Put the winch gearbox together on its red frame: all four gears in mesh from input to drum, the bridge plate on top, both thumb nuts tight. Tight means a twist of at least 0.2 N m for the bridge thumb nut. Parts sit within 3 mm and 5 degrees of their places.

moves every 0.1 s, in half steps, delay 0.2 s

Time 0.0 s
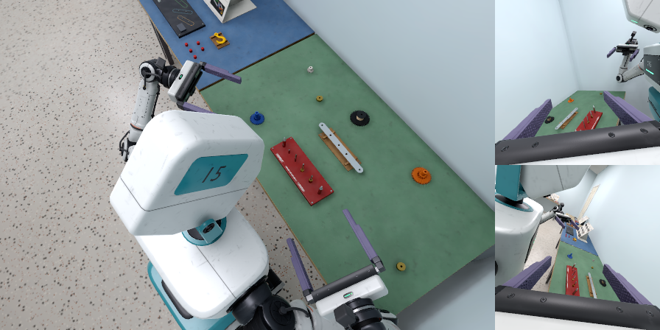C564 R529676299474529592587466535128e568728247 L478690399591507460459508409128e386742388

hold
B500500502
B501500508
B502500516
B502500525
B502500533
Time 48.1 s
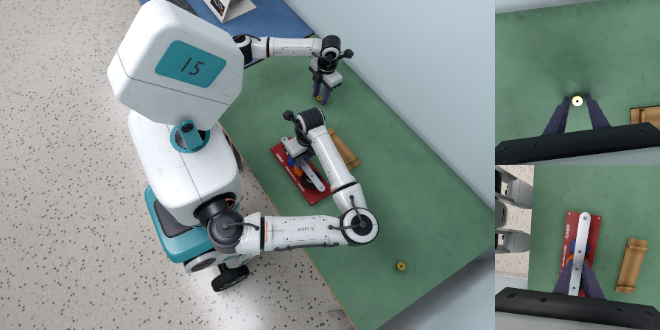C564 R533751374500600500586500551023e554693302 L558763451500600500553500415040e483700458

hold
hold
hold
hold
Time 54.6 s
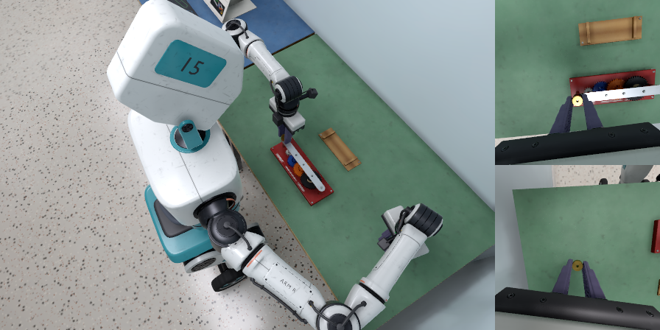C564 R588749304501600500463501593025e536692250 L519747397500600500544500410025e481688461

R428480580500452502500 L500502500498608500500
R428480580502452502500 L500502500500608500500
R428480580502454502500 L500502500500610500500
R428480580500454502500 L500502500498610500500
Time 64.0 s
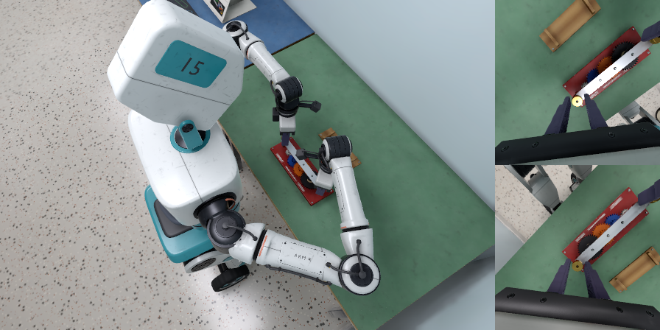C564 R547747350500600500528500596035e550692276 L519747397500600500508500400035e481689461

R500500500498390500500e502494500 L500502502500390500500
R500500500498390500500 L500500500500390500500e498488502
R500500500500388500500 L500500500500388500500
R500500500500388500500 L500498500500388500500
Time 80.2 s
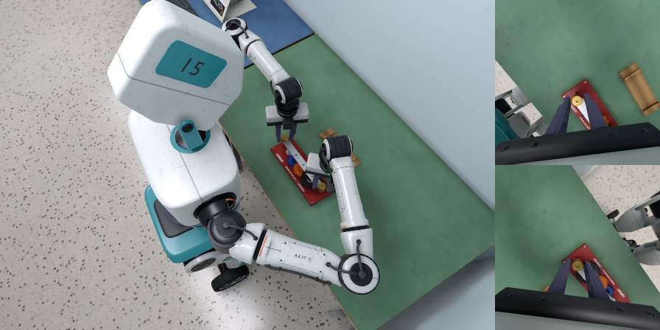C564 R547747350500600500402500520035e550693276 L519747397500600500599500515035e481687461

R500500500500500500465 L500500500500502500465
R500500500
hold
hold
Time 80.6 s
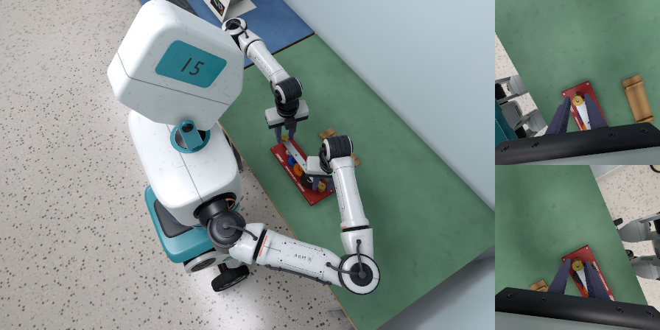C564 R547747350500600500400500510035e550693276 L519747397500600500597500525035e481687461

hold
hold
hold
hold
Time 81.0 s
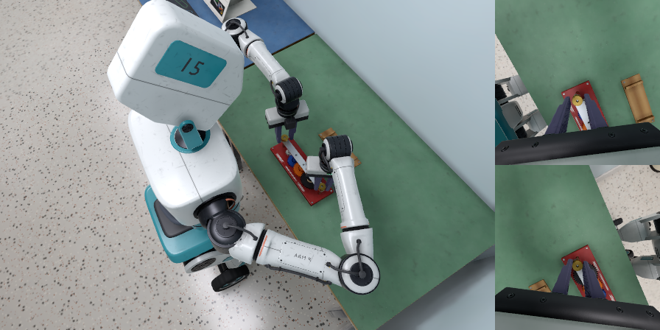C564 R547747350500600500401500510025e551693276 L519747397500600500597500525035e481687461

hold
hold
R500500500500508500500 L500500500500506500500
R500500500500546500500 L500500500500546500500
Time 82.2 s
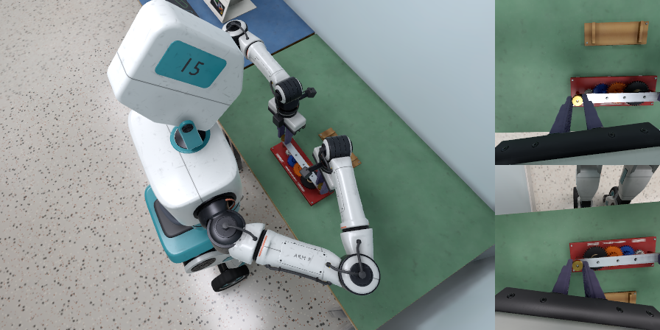C564 R547747350500600500481500598025e550692276 L519747397500600500552500415025e481689461

R500500500500610500500 L502502500498612500500
R500500500500612500500 L502502500498610500500
R500500500500612500500 L502502500498610500500
R500500500500610500500 L502502498498612500500
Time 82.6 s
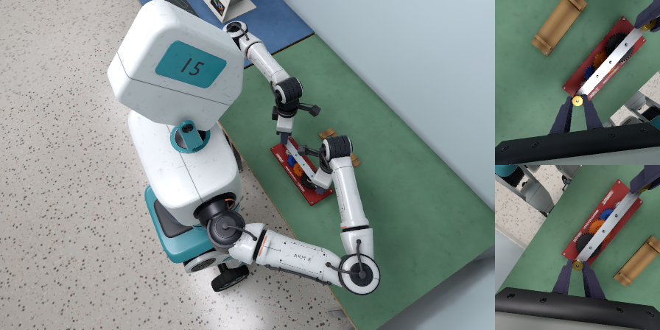C564 R547747350500600500560500580025e550692276 L519747397500600500471500404025e481690461

R500500500500610500500e500490500 L502502498498612500500
R500500500500612500500 L502502498498610500500
R500500500500612500500 L502502498498610500500
R500500500500610500500 L500502498498612500500
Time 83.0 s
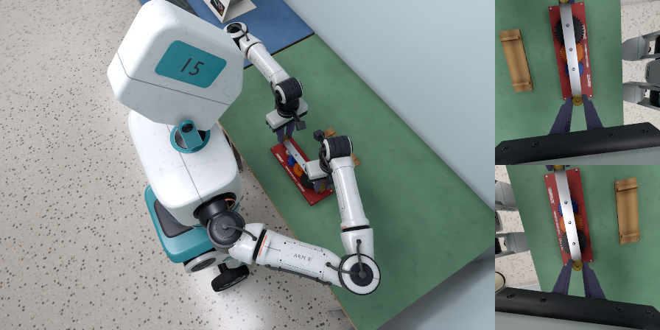C564 R547747350500600500600500509025e550691276 L519747397500600501410500457025e481690461

R500500500500610500500 L500502498498612500500
R500500500500612500500 L500502498498610500500
R500500500500612500500 L500502498498610500500
R500500500500610500500 L500502498500612500500
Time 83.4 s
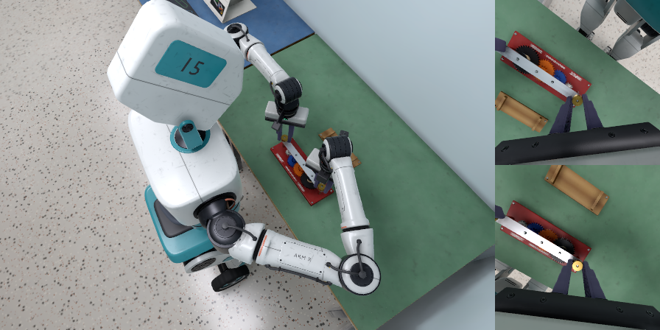C564 R547747350500600500574500432025e550691275 L519748397500600500407500538025e481691461

R500500500500610500500e502492500 L500502498500612500500e502496498
R500500500500612500500 L500502498500610500500
R500500500500612500500 L500502498500610502500
R500500500500610500500 L500502500500612502500
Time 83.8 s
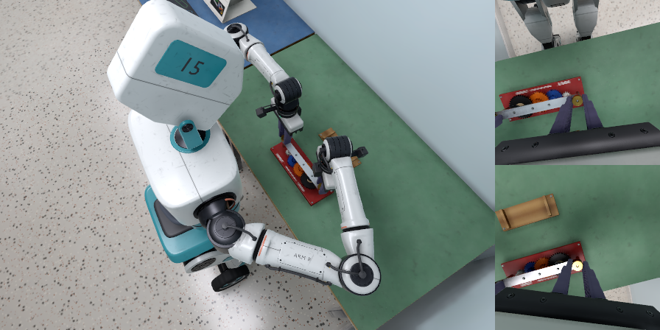C564 R547747350500600500499500400025e550690275 L519748397501600500466500594025e481691461

R500502500500610500500 L500502500498612500500
R500502500500612500500e500494502 L500502500498612500500
R500502500500604500500 L500502500500604500500
R500502500500564500500 L500502500500564500500
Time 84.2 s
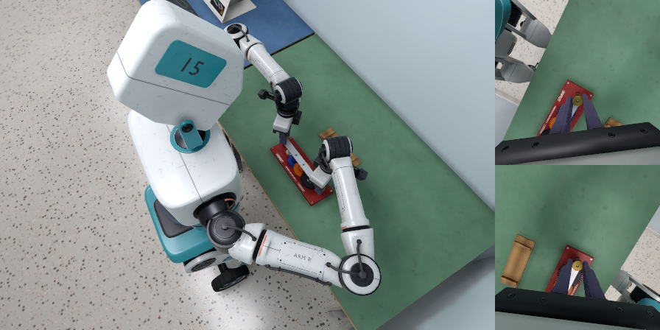C564 R547747350500600500425500433025e550690275 L519748397500600500547500588025e481692461

R500500500500522500500 L500502500500522500500
hold
R500500500500500500500
hold
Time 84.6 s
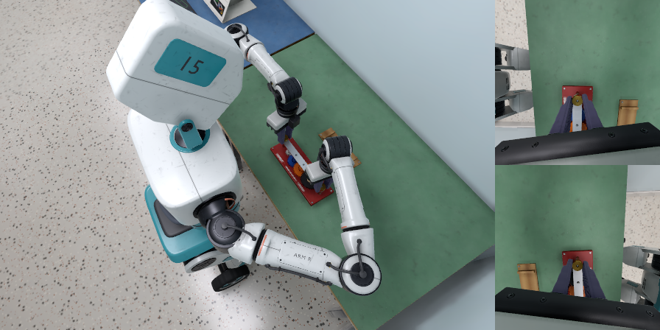C564 R547748350500600500406500467025e550689275 L519748397500600500577500563025e481692461

R500500500500500500510 L500502500500500500510
hold
hold
L500502500500498500500
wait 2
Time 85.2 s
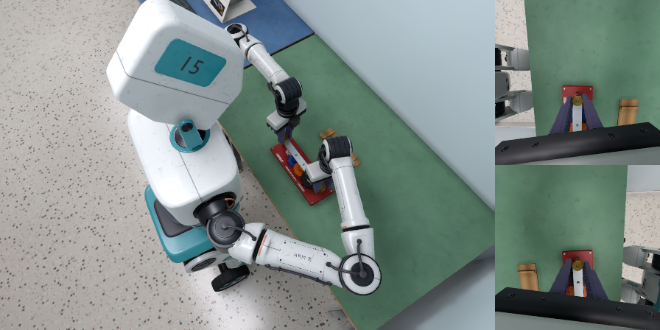C564 R547748350500600500406500467035e550689275 L519748397500600500578500563026e481692461

R500500500500492500500 L500498500500492500500
R500500500500456500500 L500498500500456500500
R500500500500418500500 L500500500500418500500
R500500500500400500500 L500500500500402500500
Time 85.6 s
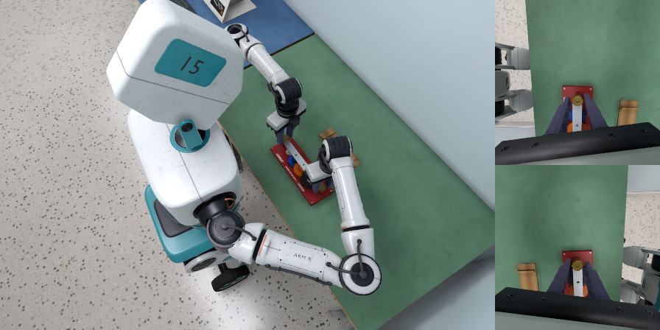C564 R547748350500600500406500465035e550689275 L519748397500600500576500565035e481692461

R500502500500398500500 L500500500500398500500
R500502500500396500500e502498502 L500500500500398500500
R500500500500396500500 L500500500500398500500
R500498500500396500500 L500500500500398500500
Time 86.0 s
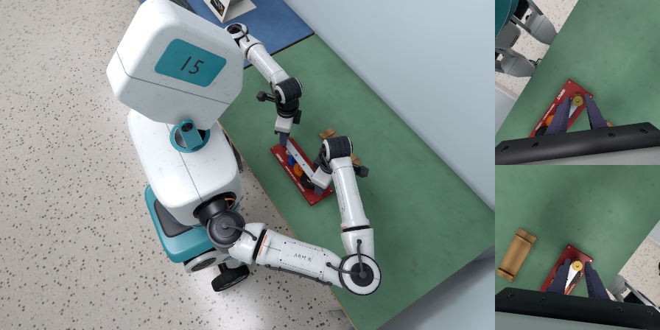C564 R547748350500600500449500414035e550690275 L519748397500600500518500598035e481692461

R500500500500396500500 L500498500500398500500
R500502500500398500500 L500500500500398500500
R500500500500398500500 L500500500500398500500
R500500500500396500500e500500496 L500500500500396500500
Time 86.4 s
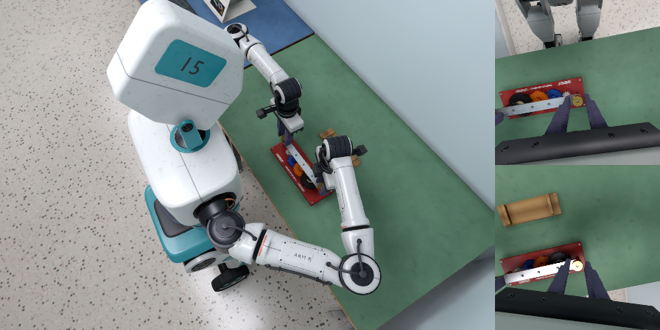C564 R547748350500600500525500403035e550691276 L519748397500600500445500583035e481691461

R500500500500396500500 L500500500500396500500e500490502
R502500500500396500500 L500500500500398500500
R500500500500396500500 L500500500500398500500
R500500500500396500500 L500500500500398500500
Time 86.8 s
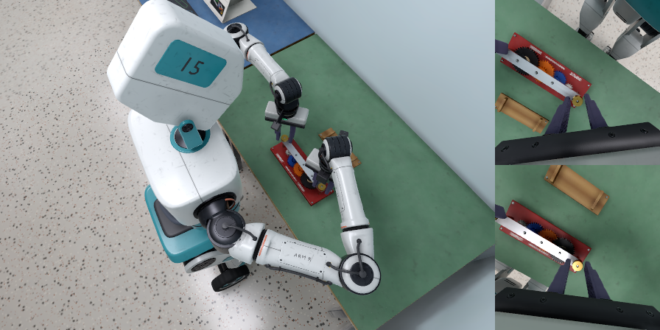C564 R547748350500600499586500449035e550691276 L519748397500600500402500520035e481690461

R500500500500404500500 L500500500500406500500
R500500500500440500500 L500500500500440500500
hold
hold
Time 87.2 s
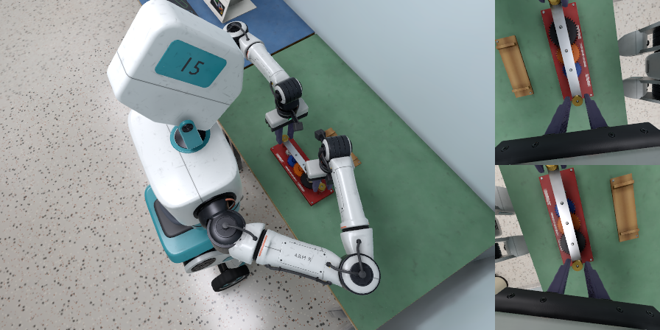C564 R547748350500600500598500522035e550692276 L519748397500600500414500449035e481690461

R500500500500500500465 L500500500500500500465
hold
hold
hold
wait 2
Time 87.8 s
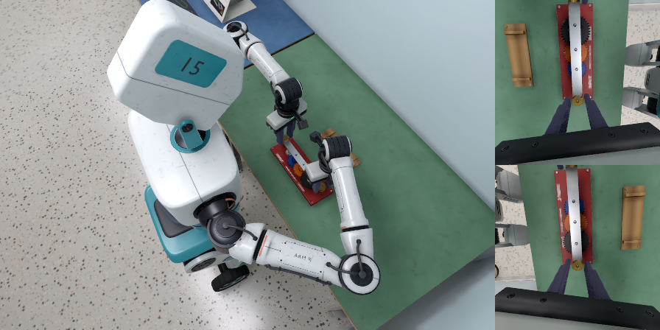C564 R547748350500600500595500531035e550692276 L519748397500600500420500440035e481690461

hold
hold
R500500500500540500500e500492498 L500500500500546500500
R500500500500580500500 L500500500498592500500
R500500500500594500500 L500500500498608500500
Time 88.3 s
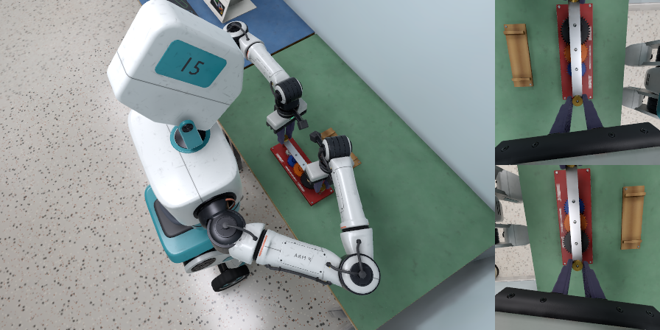C564 R547748350500600500596500528025e550692276 L519748397500600500417500444025e481690461

R500500500500596500500 L500500500500610500500
R500500500500596500500 L500500500500610500500
R500500500500594500500 L500500500500610500500
R500500500500594500500e500492498 L500500500500610500500
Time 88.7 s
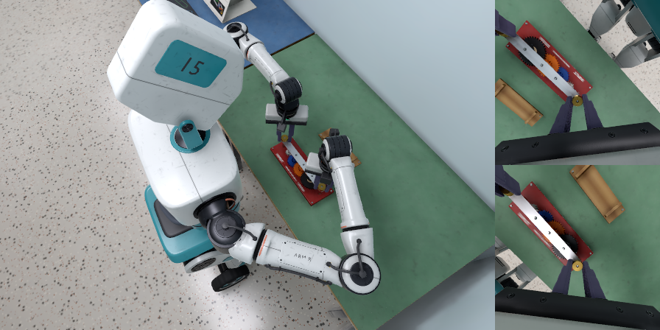C564 R547748350500600500591500459025e550691276 L519748397500600500402500521025e481690461

R500500500500596500500 L502500500500610500500
R500500500500596500500 L502500500500608500500
R500500500500596500500 L502498500500608500500
R500500500500596500500 L502498500500610500500
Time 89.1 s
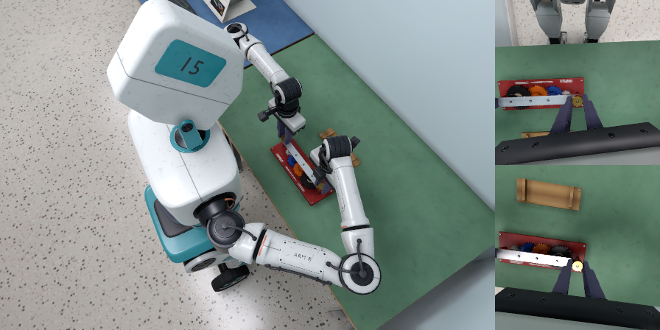C564 R547748350500600500542500409025e550690276 L519748397500600500449500586025e481691461

R500500500500594500500 L502498500500604500500
R500500500500594500500 L502498500500566500500
R500500500500590500500
R500500500500558500500e502494500 L498500500
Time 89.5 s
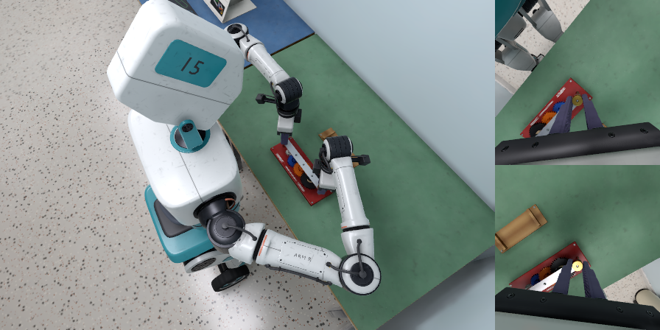C564 R547748350500600500472500404025e550690275 L519748397500600500522500598025e481692461

hold
hold
hold
hold
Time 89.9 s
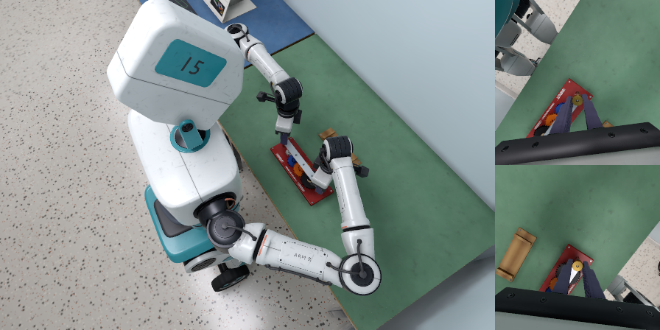C564 R547748350500600500442500419025e550690275 L519748397500600500526500597025e481691461

R500500500500536500500 L498500500500534500500
R500500500500570500500 L498500500500568500500
R500500500500582500500 L500500500500582500500
R500500500500576500500 L500500500500578500500
R500500500500548500500 L500500500500548500500
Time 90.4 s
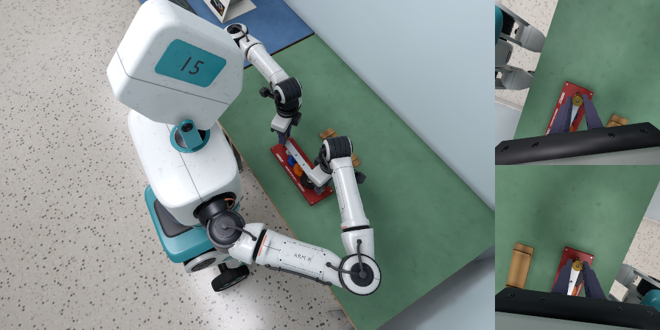C564 R547748350500600500419500441026e550690275 L519748397500600500555500584026e481692461

L500500500500518500500
R500500500498504500500
hold
hold
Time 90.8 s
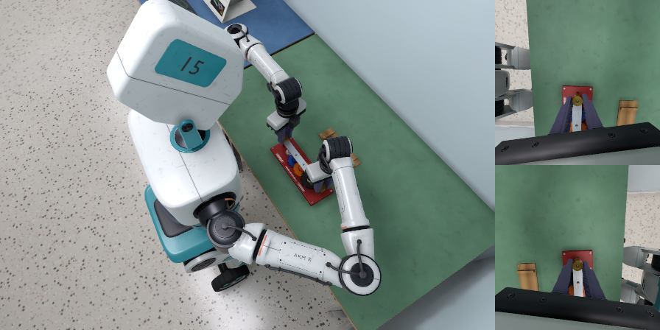C564 R547748350500600500406500467025e550690275 L519748397500600500576500565025e481692461

R500500500500500500520 L500500500500502500520
hold
hold
hold
hold
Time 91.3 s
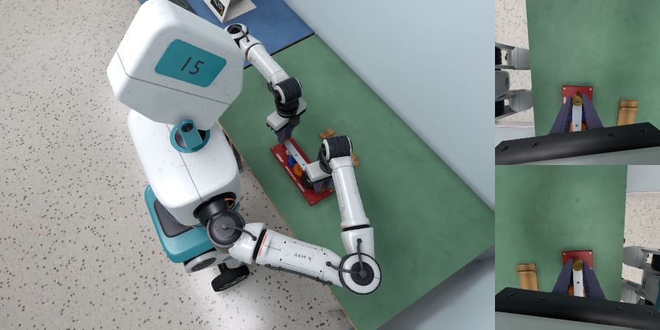C564 R547748350500600500406500467032e550690276 L519748397500600500577500564025e481692461

hold
hold
hold
R500480500 L500480500
R502456498500500500525 L500458502500498500525
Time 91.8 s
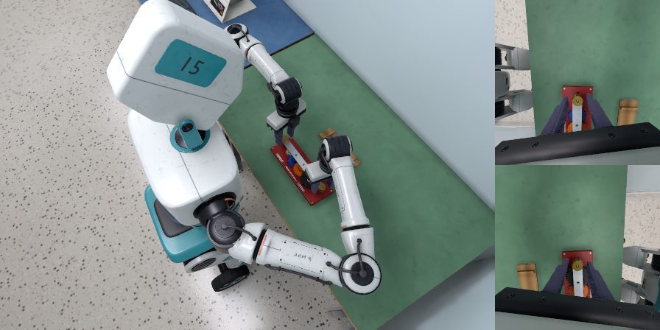C564 R547748350500600500406500467045e550690276 L519748397500600500577500564045e481692461

R510432494500498500500e502486502 L500434510500494500500e496458502
R518418486500494500500e494450492 L499418520500490500500e486430508
R531416479500490500500e485422480 L499414534500482500500e476432515
R539422473500488500500e479424475 L497420544500474500500e474450517
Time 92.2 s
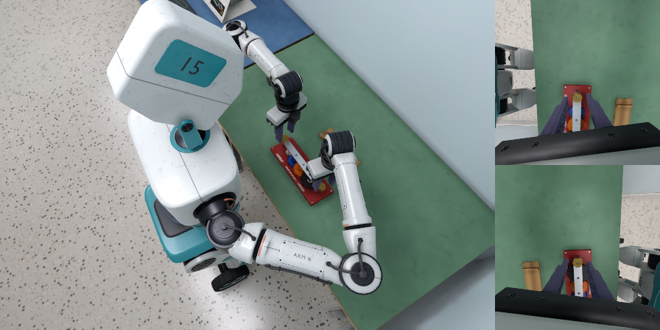C564 R548739349500600500406500466045e550687276 L519739398500600500576500565045e481687461

R535442477500490502500e482448482 L499440540500478502500e476468515
R524460483500492500500e490470490 L499460528500484502500e480472509
R512480490 L500480514e488480506
hold
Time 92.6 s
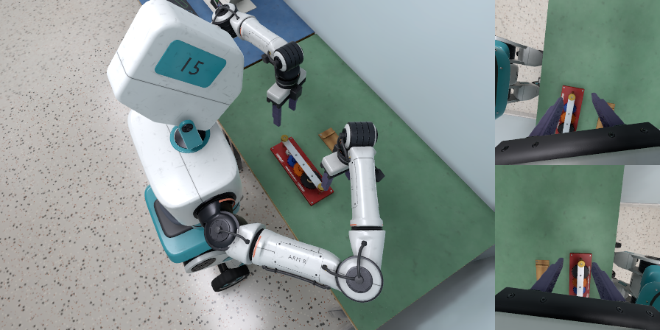C564 R555723344500600500409500459070e547673271 L519723406500600500565500576070e475675464

L500502500500500500500
hold
hold
R500500500
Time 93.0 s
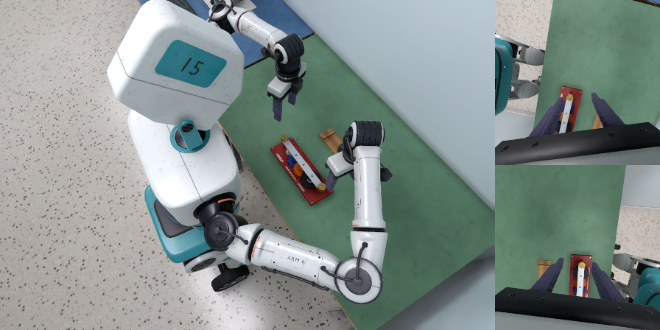C564 R556720343500600500409500457070e546671271 L519720408500600500562500578070e474673465

hold
hold
hold
hold
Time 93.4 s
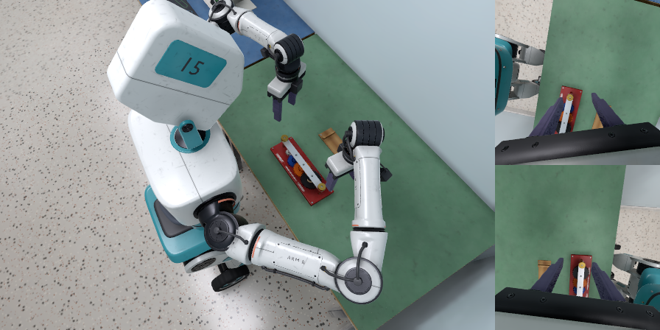C564 R556720343500600500409500458070e546671271 L519720408500600500562500578070e474673465

hold
hold
hold
hold
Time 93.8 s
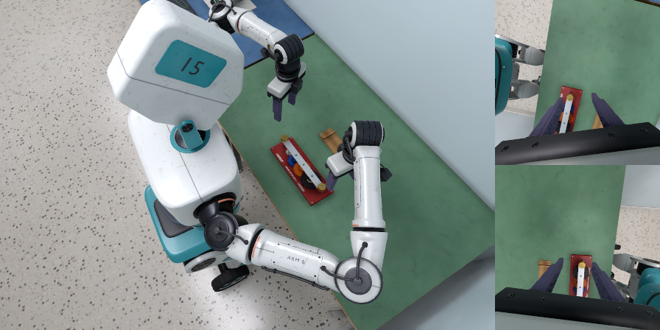C564 R556720343500600500409500458070e546671271 L519720408500600500562500578070e474673465

done
